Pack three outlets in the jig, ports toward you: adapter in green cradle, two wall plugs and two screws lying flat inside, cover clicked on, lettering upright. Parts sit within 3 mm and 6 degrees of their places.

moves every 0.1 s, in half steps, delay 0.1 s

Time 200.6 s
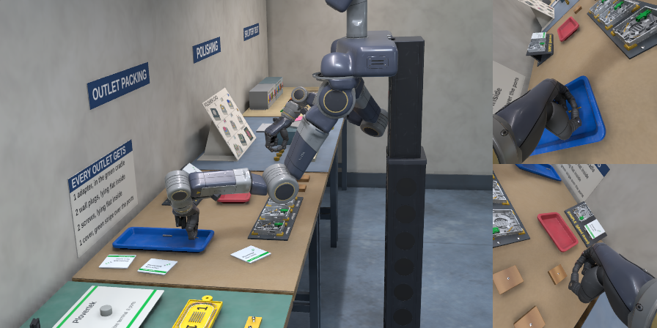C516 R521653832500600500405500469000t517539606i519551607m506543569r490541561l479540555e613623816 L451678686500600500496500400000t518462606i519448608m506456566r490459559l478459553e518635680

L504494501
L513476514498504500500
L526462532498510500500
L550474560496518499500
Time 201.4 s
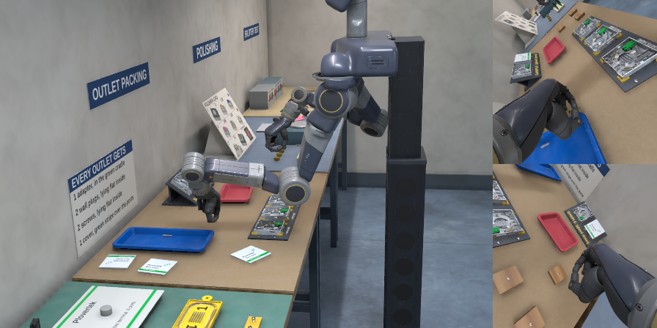C516 R521653832500600500405500469000t517539606i519551607m506543569r490541561l479540555e613623816 L470673709500600493472493404000t517462606i519448608m506455564r490459558l478458552e531640687

L579500593494528499500
L581500592492528500500
L581500594492528500500
L579500595494528499500
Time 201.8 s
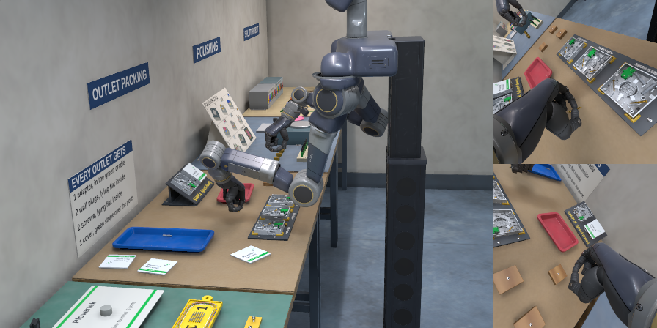C516 R521653832500600500405500469000t517539606i519551607m506543569r490541561l479540555e613623816 L486673727498599487455488412000t517462606i519448608m506455564r490459558l478458552e538642688

L579500593494528499500
L579498593494526501500
L581498592494526503500e509492537
L581500592494528503500e508488543
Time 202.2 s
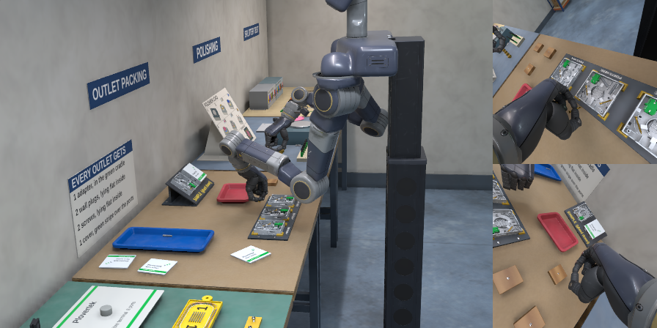C516 R521653832500600500405500469000t517539606i519551607m506543569r490541561l479540555e613623816 L503673748495598482438483424000t517462606i519448608m506455564r490459558l478458552e541642693

L575504585496526501500
L554522561496518501500
L531538535498510502500
L515536513
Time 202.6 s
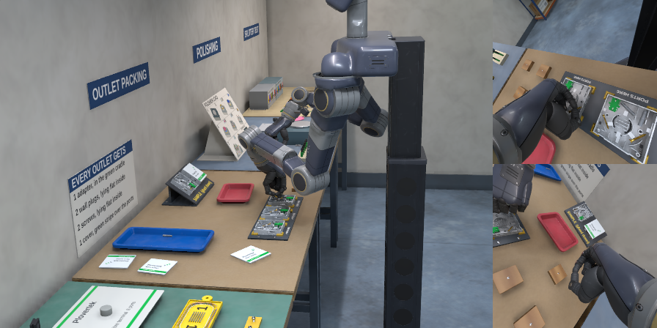C516 R521653832500600500405500469000t517539606i519551607m506543569r490541561l479540555e613623816 L517677765490597479426478436000t517462606i519448608m506455564r490459558l478458552e542639701

L504524501502502500500
L499512496
hold
L502500498
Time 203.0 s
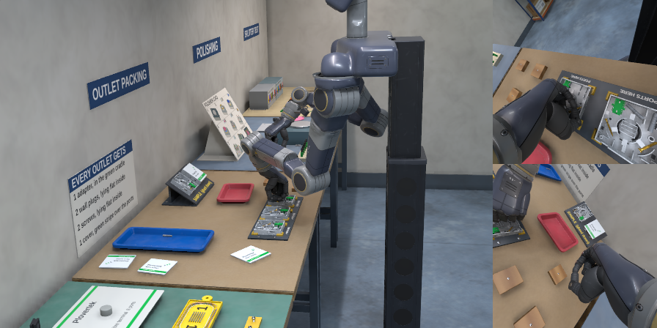C516 R521653832500600500405500469000t517539606i519551607m506543569r490541561l479540555e613623816 L517681766489597480425479437000t517462606i519448608m506455564r490459558l478458552e542639701

hold
hold
Li501504496r499499499
L502498500
hold
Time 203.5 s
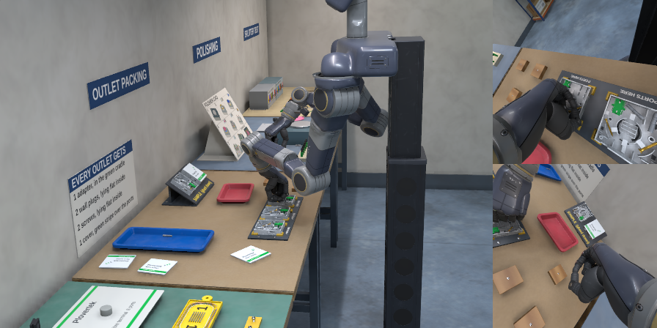C516 R521653832500600500405500469000t517539606i519551607m506543569r490541561l479540555e613623816 L518681766490597480425479437000t517462606i520448608m506455564r490458557l478458552e542639701

hold
Lt500498500
Lt500499500i500502499
Lt500501500i500499500
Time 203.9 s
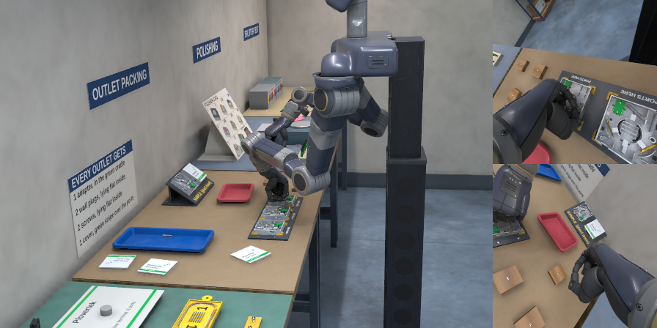C516 R521653832500600500405500469000t517539606i519551607m506543569r490541561l479540555e613623816 L518681766490597480425479437000t517462606i520448608m506455564r489458557l478458552e542639701

Lt500502500i500498500
Lt500503500i500497500
Lt500505500i499494500m500500501r500500501l500500501
Lt500502500i499494500m500501505r500501504
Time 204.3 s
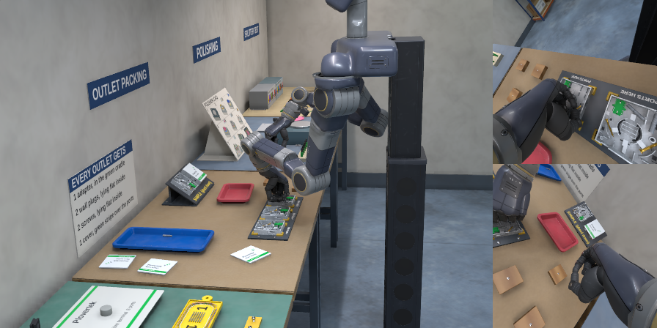C516 R521653832500600500405500469000t517539606i519551607m506543569r490541561l479540555e613623816 L518681766490597480425479437000t517464606i520445608m506455564r489458557l478458552e542639701

Lt500501500m500500506l501503503
Rt500501499 Li499498500m500500506l500501503
L502480498m500500505r500500502
L501448496t500501500i499499500r500500502l500500502
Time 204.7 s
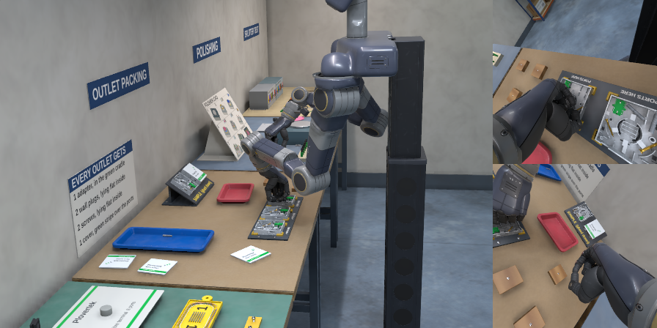C516 R521653832500600500405500469000t517539606i519551607m506543569r490541561l479540555e613623816 L518681766490597480425479437003t517466606i518440608m506456571r490459561l478460555e542639701

L477440478500492502500t500509502i499491500
L442458450500482502500t499517501i498483500m500500501r500500502l501500502
L417480430500474502500t497519508i497477511r500500502
L408492422500472502500t498519514i498477517m500500501l500500502
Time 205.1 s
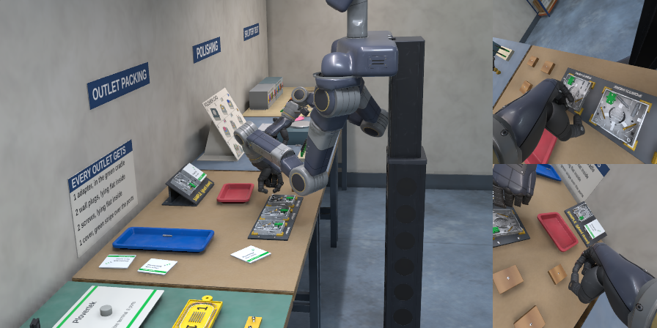C516 R521653832500600500405500469000t517539606i519551607m506543569r490541561l479540555e613623816 L507670757491597479434478428027t516481609i516423612m506456574r490459564l478460558e539639699

L405496420500472502500t500521515i499481514r500500501
L406496422501472504500t500516509r500501501
L406496424499470504500l501501501e474494493
L406498422499470504500r500501501e469490496
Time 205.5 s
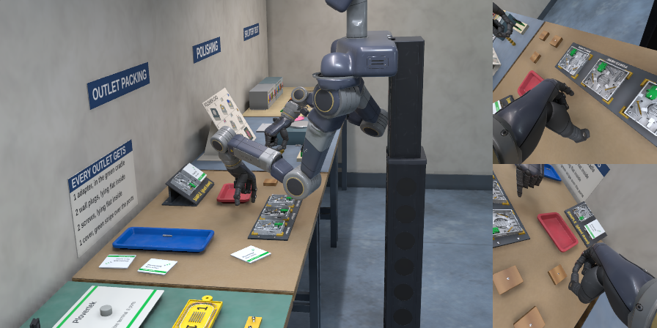C516 R521653832500600500405500469000t517539606i519551607m506543569r490541561l479540555e613623816 L488670742493597478449478417057t516502624i515403625m506456574r490459565l478460559e535639695

Rt500502499 L408498422499472504500
L408496422499472504500
L406496422499472504500
L406496422499472504500
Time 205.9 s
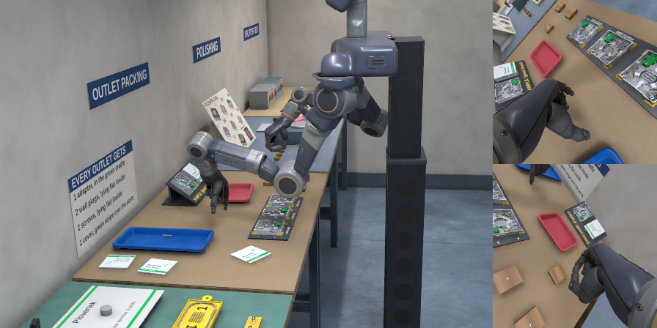C516 R521653832500600500405500469000t517539606i519551607m506543569r490541561l479540555e613623816 L467669725496597476469476408058t515503624i515404626m506456574r490460566l479461560e527637694

L408496422499472504500
L408496422499472504500
L408496424499472504500
L410496424499472504500
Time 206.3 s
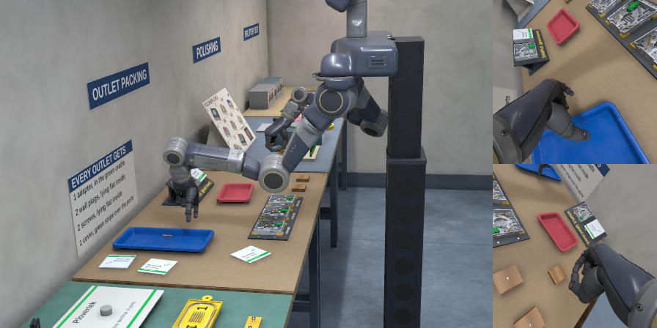C516 R521653832500600500405500469000t517539606i519551607m506543569r490541561l479540555e614623816 L446669708500597475490475404058t515503624i515404626m506456574r490460566l479461560e515630690

L422496435499476504500
L442498450498482502500
L466498470498488502500
hold
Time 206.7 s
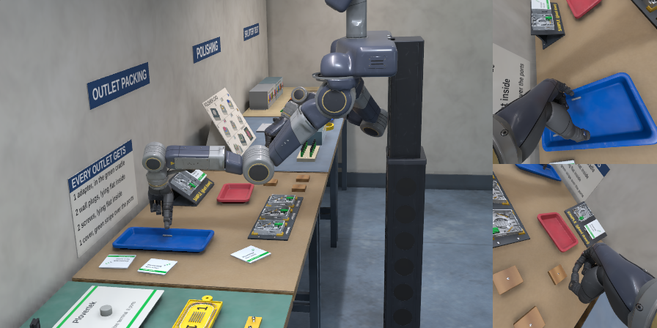C516 R521653832500600500405500469000t517539606i519551607m506543569r490541561l479540555e614623816 L430669695503597474507474404058t515503624i515404626m506456574r490460566l479461560e502621684

hold
hold
L502502500
L500524498
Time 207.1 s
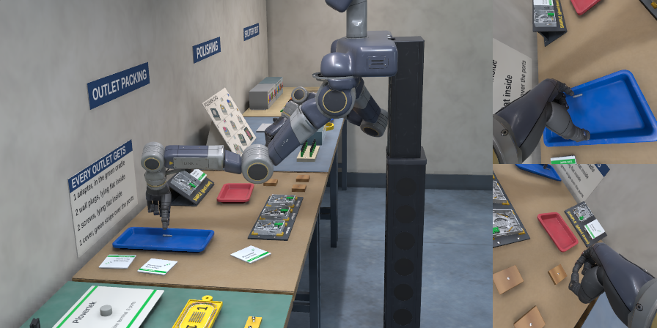C516 R521653832500600500405500469000t517539606i519551607m506543569r490541561l479540555e614623816 L430669695502597474508474404058t515503624i515404626m506456574r490460566l479461560e502621684

L498544498
Rt501503499 L500538498
L501520496
L504508491
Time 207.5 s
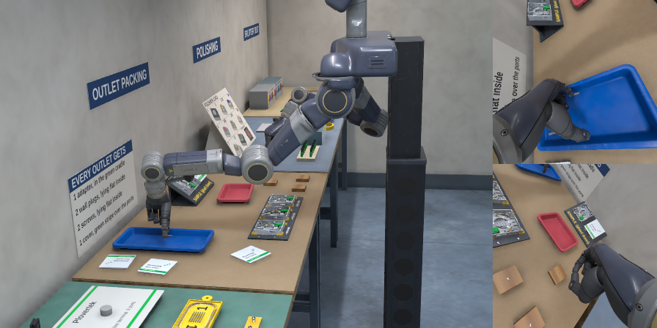C516 R521653832500600500405500469000t517540606i519551607m506543569r490541561l479540555e614623816 L429676695502597474508474404058t515503624i515404626m506456574r490460566l479461560e502621683

Rt500502499 L503504485
L504504479
L505502475
L505502473i501500500
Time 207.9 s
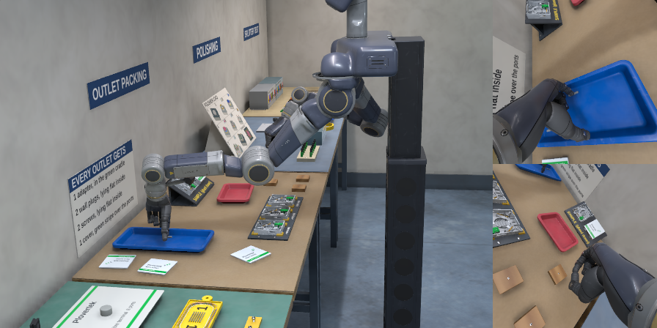C516 R521653832500600500405500469000t517540606i519551607m506543569r490541561l479540555e614623816 L430677692502597474508474404058t515503624i515403625m506456574r490460566l479461560e502621682

L505504473
L505502475
L504498477500500500500t500495500
L503484483508500500500t500491498
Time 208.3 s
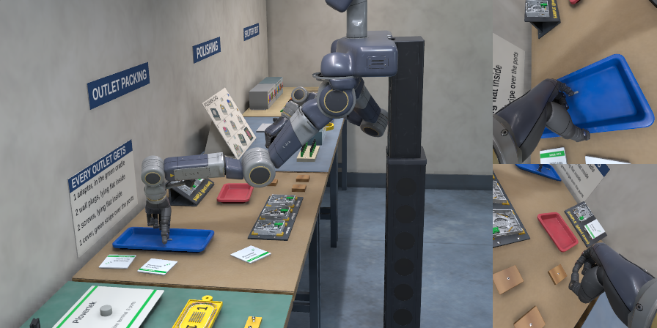C516 R521653832500600500405500469000t517540606i519551607m506543569r490541561l479540555e614623816 L430677687502597475508475404058t515503624i515403625m506456574r490460566l479461560e503622680

L502470491521500502500t500489491e495494497
L503468493533500504500t500487484e495494493
L503474493537500503500t500491485
Rt501501499 L501486494525500501500t501489491i499500500
